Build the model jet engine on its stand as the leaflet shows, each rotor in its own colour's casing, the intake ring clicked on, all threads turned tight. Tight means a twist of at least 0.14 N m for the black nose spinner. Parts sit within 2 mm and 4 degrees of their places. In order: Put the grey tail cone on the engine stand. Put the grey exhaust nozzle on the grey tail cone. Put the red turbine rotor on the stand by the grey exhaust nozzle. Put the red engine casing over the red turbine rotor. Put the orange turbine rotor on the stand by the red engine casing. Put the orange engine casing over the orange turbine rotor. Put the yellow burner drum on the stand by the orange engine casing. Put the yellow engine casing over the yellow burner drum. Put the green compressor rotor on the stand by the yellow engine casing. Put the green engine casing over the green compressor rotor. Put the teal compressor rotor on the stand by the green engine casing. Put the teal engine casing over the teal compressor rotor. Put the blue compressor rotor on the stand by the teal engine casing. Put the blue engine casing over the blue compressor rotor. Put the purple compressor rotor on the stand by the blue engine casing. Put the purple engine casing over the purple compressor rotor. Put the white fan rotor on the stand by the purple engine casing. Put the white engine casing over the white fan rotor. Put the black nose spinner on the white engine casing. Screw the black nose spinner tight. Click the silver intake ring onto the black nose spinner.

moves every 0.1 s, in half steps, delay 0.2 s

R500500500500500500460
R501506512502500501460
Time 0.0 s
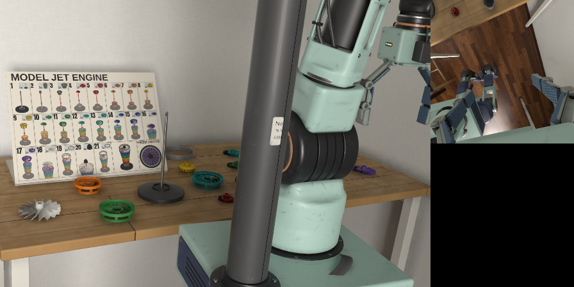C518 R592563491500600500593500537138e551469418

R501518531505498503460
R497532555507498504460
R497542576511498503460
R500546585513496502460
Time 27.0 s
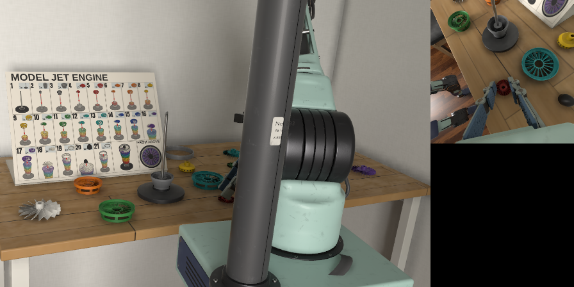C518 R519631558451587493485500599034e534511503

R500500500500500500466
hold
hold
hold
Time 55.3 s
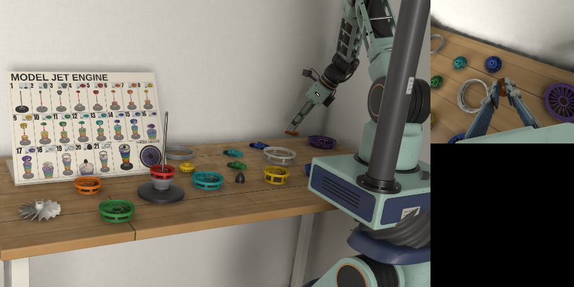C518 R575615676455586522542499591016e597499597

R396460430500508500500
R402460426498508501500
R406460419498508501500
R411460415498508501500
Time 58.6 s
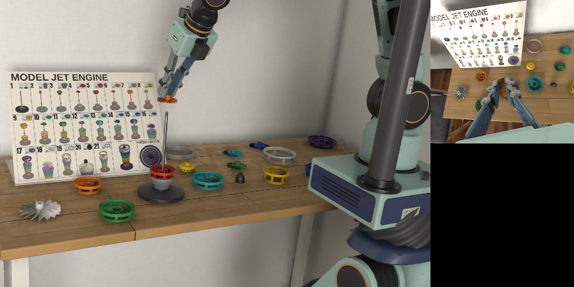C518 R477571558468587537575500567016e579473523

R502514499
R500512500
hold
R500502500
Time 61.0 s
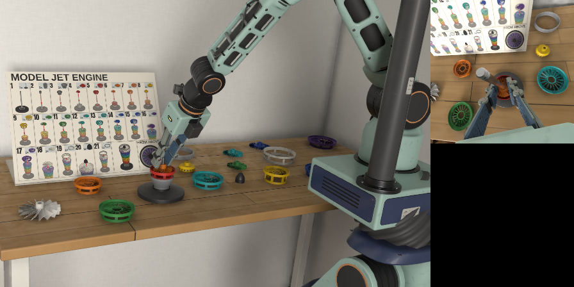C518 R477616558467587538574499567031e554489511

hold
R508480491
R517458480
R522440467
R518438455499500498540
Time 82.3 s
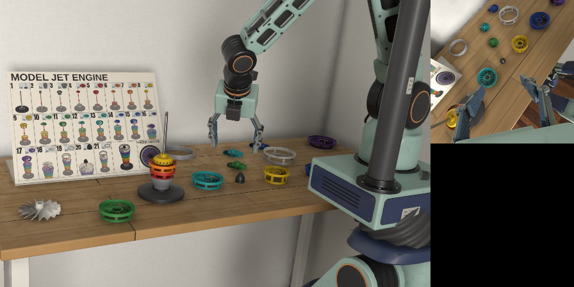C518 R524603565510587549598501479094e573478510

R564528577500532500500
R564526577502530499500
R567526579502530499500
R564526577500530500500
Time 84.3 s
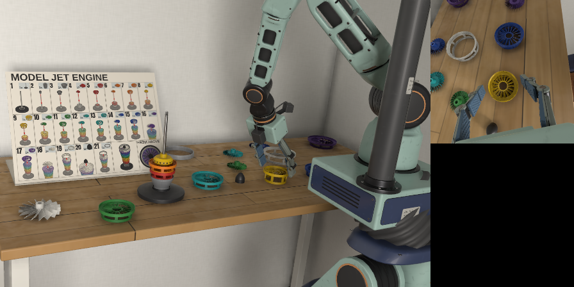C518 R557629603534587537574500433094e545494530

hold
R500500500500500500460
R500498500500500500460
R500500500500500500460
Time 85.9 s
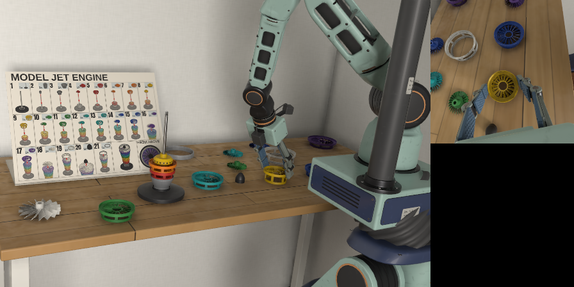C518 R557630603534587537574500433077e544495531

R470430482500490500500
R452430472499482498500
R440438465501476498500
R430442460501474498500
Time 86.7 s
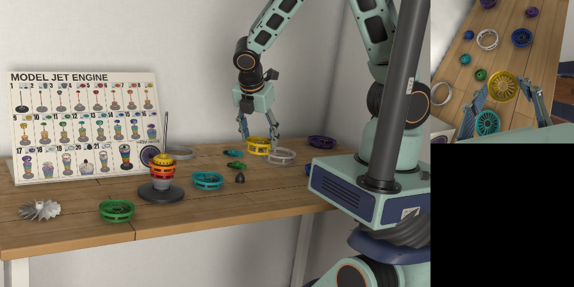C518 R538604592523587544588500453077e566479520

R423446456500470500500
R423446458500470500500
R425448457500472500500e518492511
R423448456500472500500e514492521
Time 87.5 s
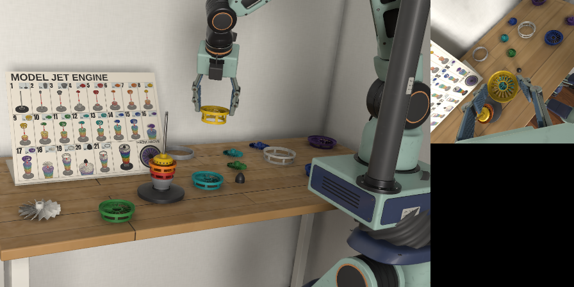C518 R505580573503587550600500494077e576474521

R426450459500472500500
R430454460501472502500
R437464464501474502500
R455484474501482502500
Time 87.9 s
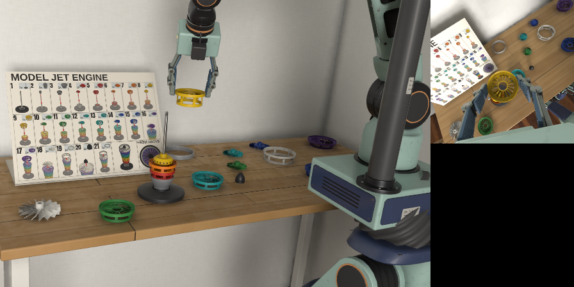C518 R490570565494587549599499513077e575475520

R470502484500490500500
R486508494
R498508499
R502506499
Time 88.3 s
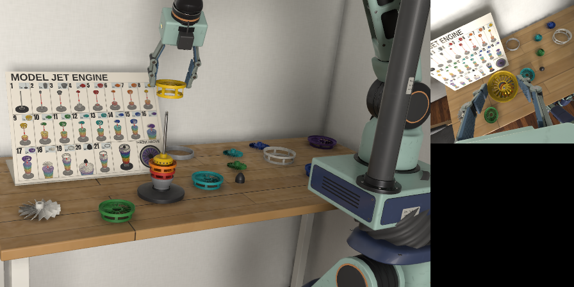C518 R478564558485587548595500530077e571477519

hold
hold
R500520500
R498542501
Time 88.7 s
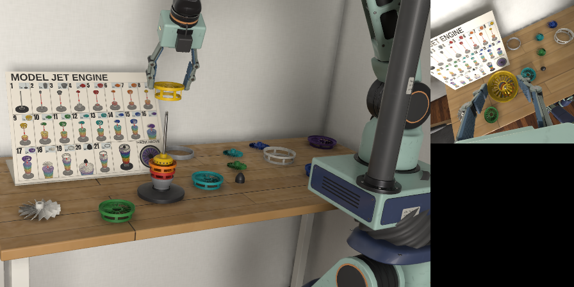C518 R477565558485587548595500530077e571477519

R498564501
R498576501501498502500
R500586500
R500590500
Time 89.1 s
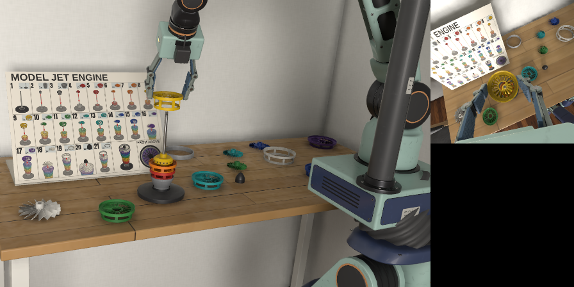C518 R477573558485587548595500530077e568478518

R500594500
R500586500
R501572498
R501554498
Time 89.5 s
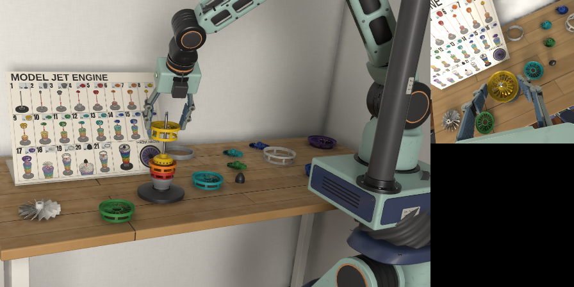C518 R477593558485586548595500531077e560484515

R500534500
R500522500
R500514500
R500512500
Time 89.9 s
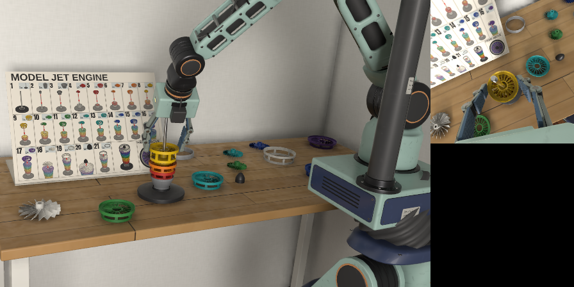C518 R477606558484586548595500531077e554489512

hold
hold
hold
R502502499
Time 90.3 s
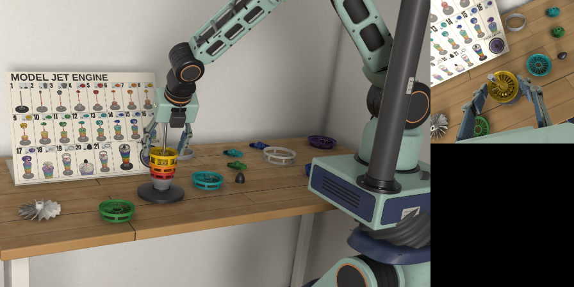C518 R477608558484586548595500531077e552490511

hold
R502502499
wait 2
R502502501499500498517
hold
R500502500
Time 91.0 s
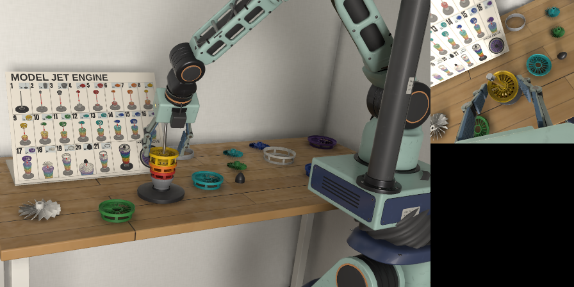C518 R477608557484586548595500531077e553490511

hold
hold
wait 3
R504478493
R508456491500502500500
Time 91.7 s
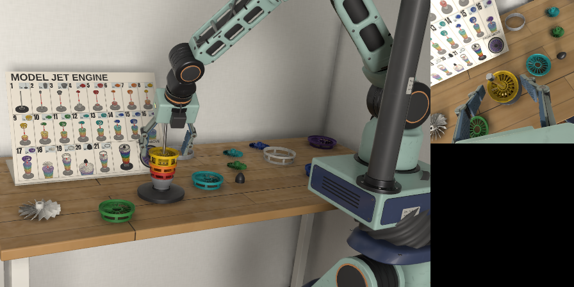C518 R477609558485587548595500531094e552490512

R512440511500508500500
R510438541500514500500
R508448571500518500500
R512466590500522500500
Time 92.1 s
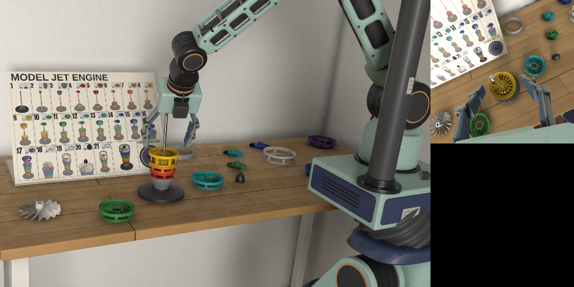C518 R479602557485587548595500530094e557486513

R522486598500524500500
R534498596500524500460
R544510587500524500460
R553518582500524500460
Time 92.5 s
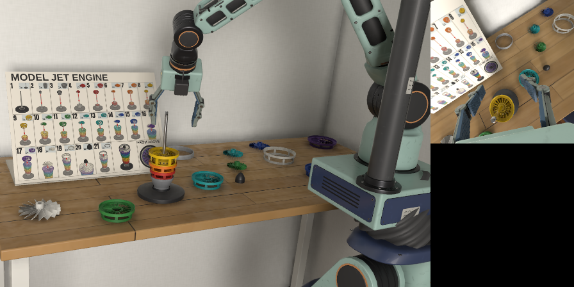C518 R482593576494587550599500513094e557484520

R562528578500524500460
R567532572502524499460
R569536565502524499471
R572540562500524500500
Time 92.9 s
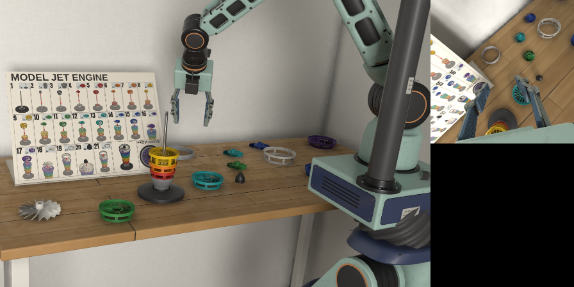C518 R494596594503587549600500495063e555485526

R574540560500524500500
R574540560500522500500
R572542560500522500500
R569542559500522500500
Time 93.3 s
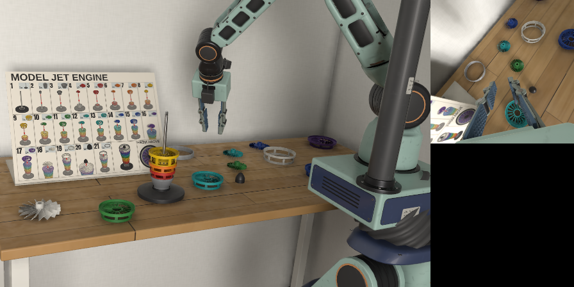C518 R509605608512587548597500476034e552487531

R563544552502520499500
R552546543502516499500
R533542526500510500500
R516534512
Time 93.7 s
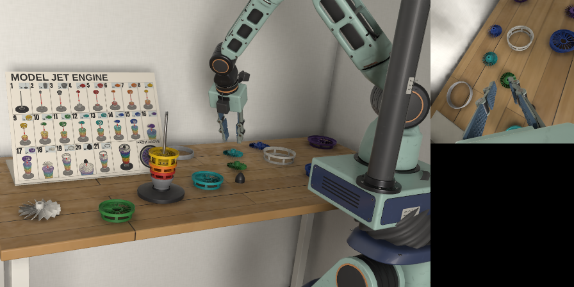C518 R524614621520587546592500461034e547492538

R505518503501502502500
hold
R500498500500500500500
hold
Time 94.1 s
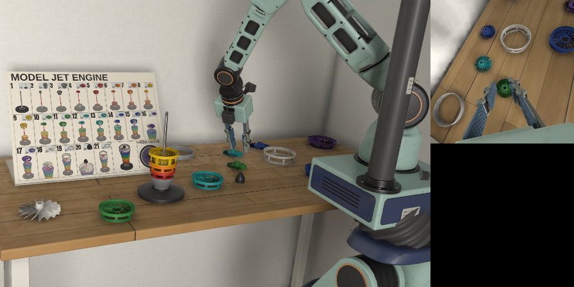C518 R529622624522587545590500456034e544496542

R500502500
R500516500
R499532498
R499538498
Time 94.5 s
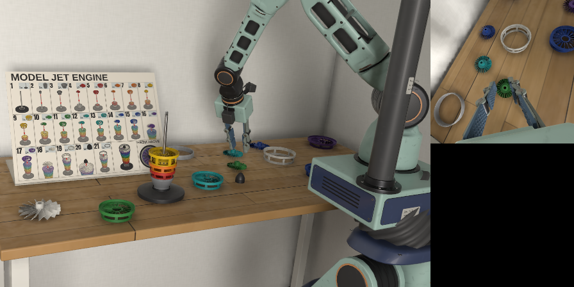C518 R529622624522587545590500456034e544496542

R499534498
R500528500
R500522500
R500514500
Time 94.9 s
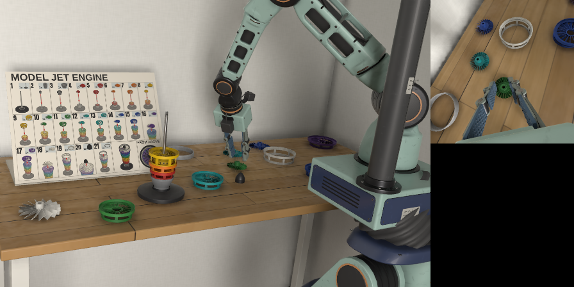C518 R529629624522587545590500456034e539501543

hold
hold
R499500498500500500466
hold
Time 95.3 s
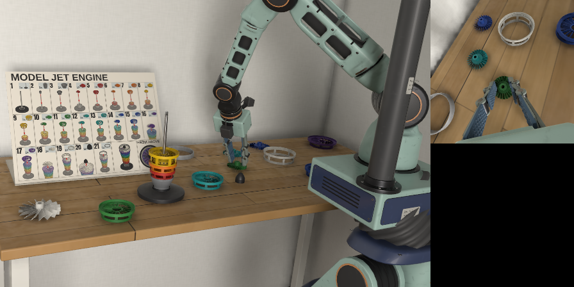C518 R529632624522587545590500456034e538503543

R500500500
hold
hold
hold
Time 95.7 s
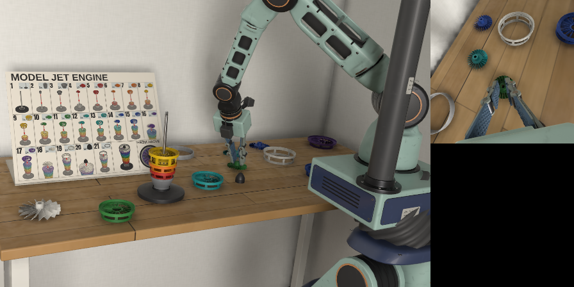C518 R529632624522587545590500456017e538503543

hold
hold
R499476498
R496452493500498500500
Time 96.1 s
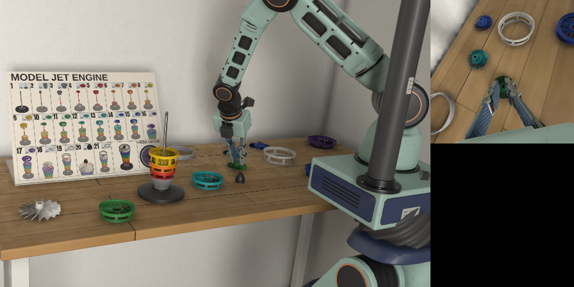C518 R529632624522587545590500456017e538503543

R486432481500494500500
R477424471500490500500
R466428456499486498500
R456434442499482498500
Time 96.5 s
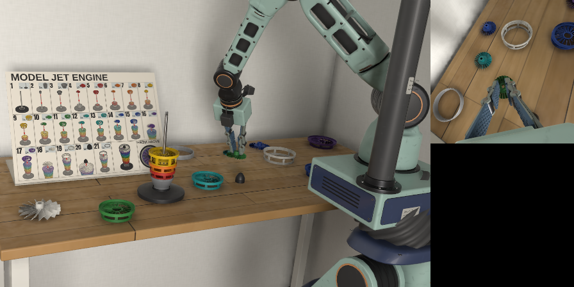C518 R527621621520587546591501459017e543497540

R448438436501480498500
R447440432500478500500
R445442431500476500500
R446444430500478500500
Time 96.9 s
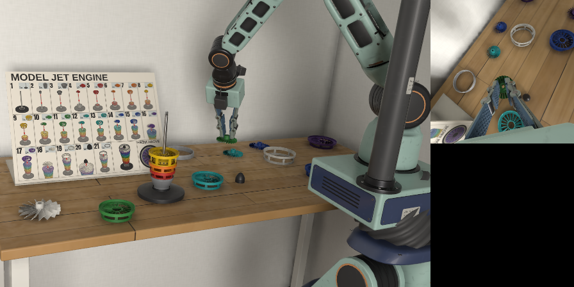C518 R517606609513586548596500473017e553487531

R445442431499478498500
R445442433499478498500
R445442433500476500500
R446442430500476500500
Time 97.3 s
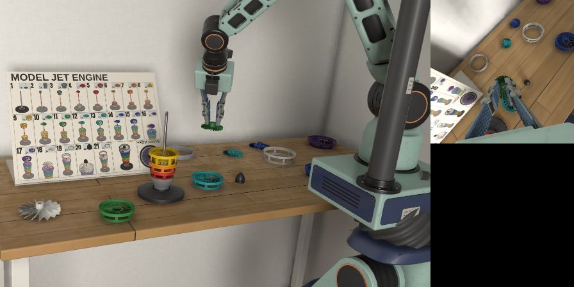C518 R505593593505587550600500490017e562481524

R446442430500478500500
R447444432500478500500
R445442431500478500500
R448444434500478500500
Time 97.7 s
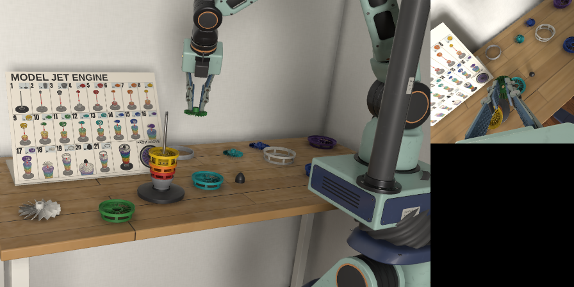C518 R493580578496586550600500508017e569477522

R448450436500478500500
R454458442500480500500
R466480456500486500500
R478500473500490500500
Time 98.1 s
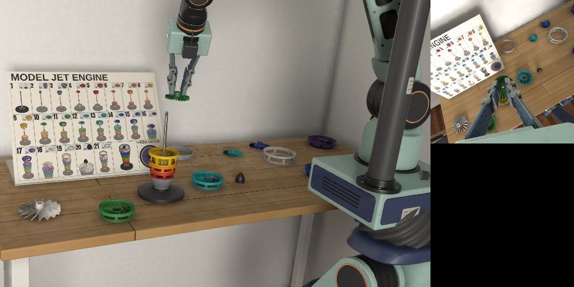C518 R482569565488586549597500523017e572476520

R488510489
R497508497
R500504500498500501500
R500502500
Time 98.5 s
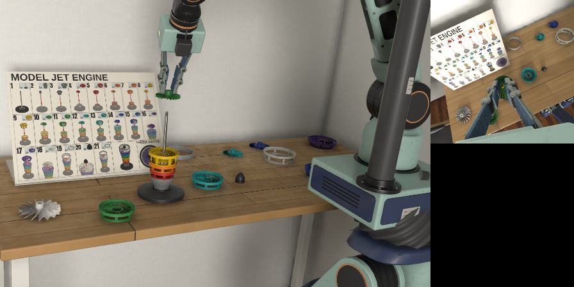C518 R477568558485586548595500531017e570477518

hold
hold
R500518500
R500534500
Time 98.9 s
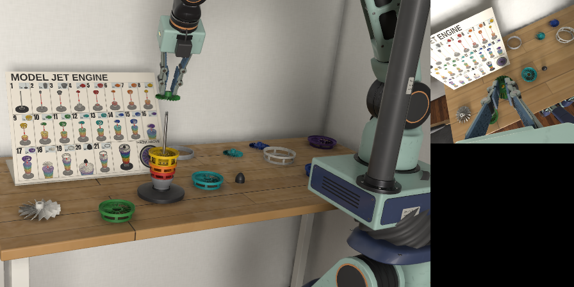C518 R477568558485587547595500531017e570477518

R500536500
R500530500
R500520500
R500514500
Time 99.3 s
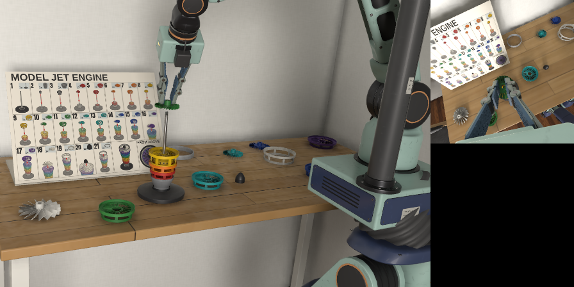C518 R477574558485587548595500531017e568478518

hold
R500502500
hold
hold
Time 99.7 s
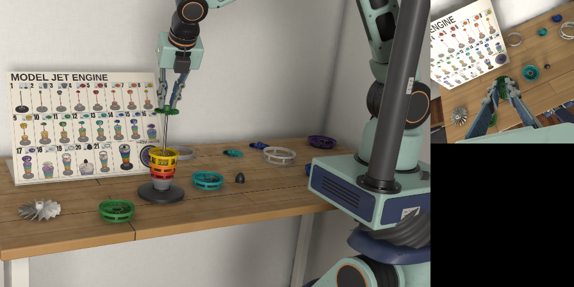C518 R477577558485587547595500531017e567479517

R500520500
R500542500
R500562500
R500572500
R500576500
